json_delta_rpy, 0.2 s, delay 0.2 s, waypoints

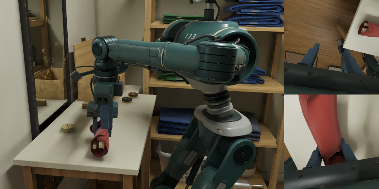R 434 13 62, 2 -2 -100, 98 -21 2, 42. L 442 257 216, 0 -1 -100, -30 -95 1, 60. Base. Camera 527 1046 542, -22 -93 -30, -97 22 2

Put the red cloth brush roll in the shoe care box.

{"right": {"position": {"x": -9.4, "y": 2.2, "z": 3.1}, "rotation": {"roll": 0.4, "pitch": 0.8, "yaw": 1.3}, "grip": 0.30}, "left": {"position": {"x": -1.2, "y": 0.4, "z": 0.6}, "rotation": {"roll": 0.0, "pitch": -0.1, "yaw": -0.4}}, "base": {"forward": 0.0, "left": 0.1, "turn_left": 0.0}}
